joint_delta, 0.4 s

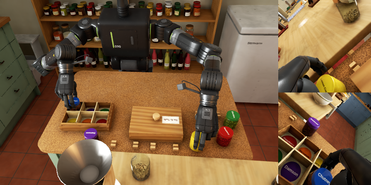R joints 76 36 -46 108 49 -100 45, 552 -165 937, 0 0 -100, 100 10 0, 45, tips 15 13 125, 24 74 125, 6 74 125, -10 43 56, -22 42 51. L joints 94 46 -68 60 74 -67 6, 692 374 922, 0 0 -100, -99 11 0, 73, tips 15 -3 124, 24 -91 125, 6 -91 125, -10 -40 66, -21 -39 60. Torso joints 190. Base. Camera 1209 225 1590, -75 -10 -66, -11 99 -3

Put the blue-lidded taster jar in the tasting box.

R492503499503496506500485t503533492i498483496m500484495r500500500l500500500 Lt500500500i500501500m500501500r500500500l500500500
